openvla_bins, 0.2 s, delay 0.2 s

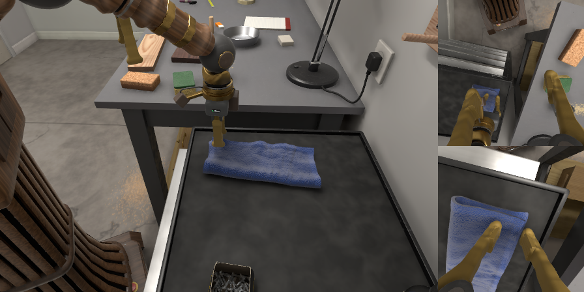R 1 -27 674, 2 73 68, 10 -68 73, 32. L -191 -211 581, 2 73 68, -39 -62 68, 100. Camera 1353, -2 -73 -68

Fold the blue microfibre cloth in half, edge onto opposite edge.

127 131 130 128 128 128 82 128 128 128 128 128 128 255
